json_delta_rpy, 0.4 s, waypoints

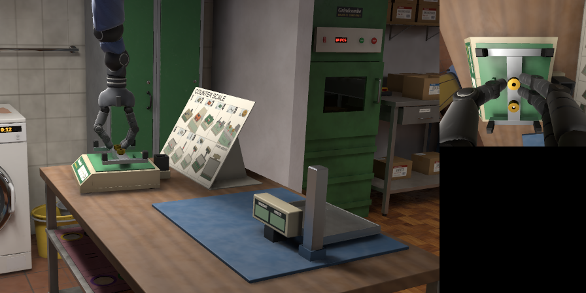R 707 186 117, 0 0 -100, 96 -27 0, 22, tips 0 -23 177, 15 21 178, -15 21 178. Base. Camera 44 -1461 493, 53 82 -21, 85 -53 3

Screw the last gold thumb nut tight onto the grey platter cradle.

{"arm": {"position": {"x": 0.4, "y": 2.9, "z": -1.8}, "rotation": {"roll": 0.1, "pitch": 0.1, "yaw": -28.3}, "grip": 0.08, "thumb": {"thumb_x": 0.0, "thumb_y": 7.5, "thumb_z": -0.2}, "index": {"index_x": 0.0, "index_y": -1.3, "index_z": 0.0}, "middle": {"middle_x": 0.0, "middle_y": -1.3, "middle_z": 0.0}}, "base": {"forward": -0.1, "left": 0.7, "turn_left": 0.0}}
